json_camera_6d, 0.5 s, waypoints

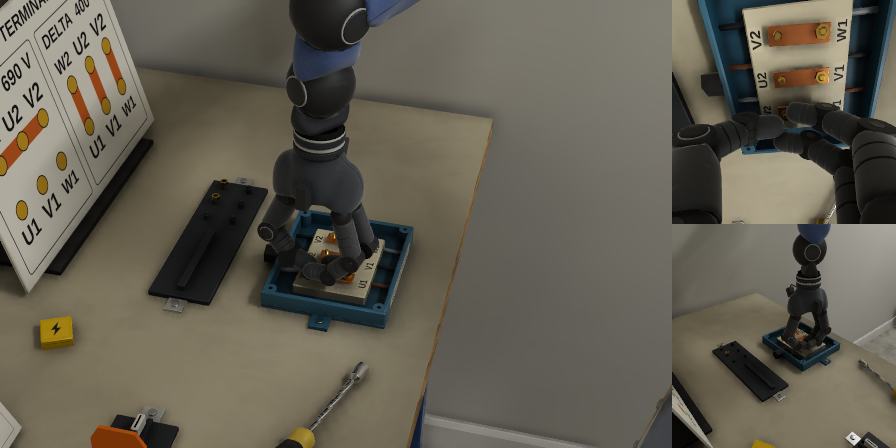R -25 59 1387, -3 82 57, 92 25 -31, 0, tips 0 -12 159, 15 11 161, -15 0 156. Base. Camera 1718, 2 -80 -60
{"arm": {"position": [-0.025, 0.059, 1.387], "rotation": [0.395, -0.516, 0.760, 0.918, 0.250, -0.307], "gripper": 0.000, "thumb": [0.000, -0.012, 0.159], "index": [0.015, 0.011, 0.161], "middle": [-0.015, 0.000, 0.156]}, "base": [0.000, 0.000, 0.000]}

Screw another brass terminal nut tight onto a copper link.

{"arm": {"position": [-0.028, 0.057, 1.391], "rotation": [0.971, -0.095, 0.218, 0.231, 0.590, -0.773], "gripper": 0.000, "thumb": [0.000, 0.003, 0.149], "index": [0.015, -0.004, 0.152], "middle": [-0.015, -0.004, 0.154]}, "base": [0.000, 0.000, 0.000]}
